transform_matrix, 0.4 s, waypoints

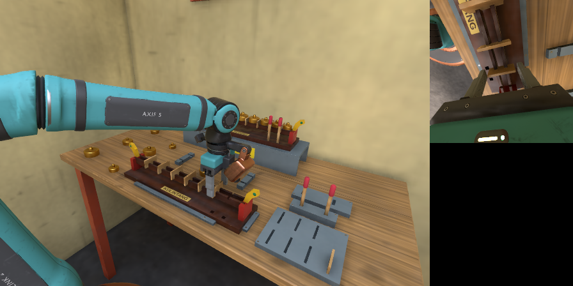R 458 22 79, 0 0 -100, 91 41 0, 66. Base. Camera 147 -459 479, 48 78 -41, 85 -52 1
matrix: -0.411 0.911 -0.002 0.458 0.911 0.411 0.001 0.022 0.001 -0.002 -1.000 0.079; gripper: 0.066
base: 0.000 0.000 0.000

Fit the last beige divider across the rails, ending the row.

matrix: -0.405 0.914 -0.003 0.458 0.914 0.405 0.001 0.022 0.002 -0.002 -1.000 0.086
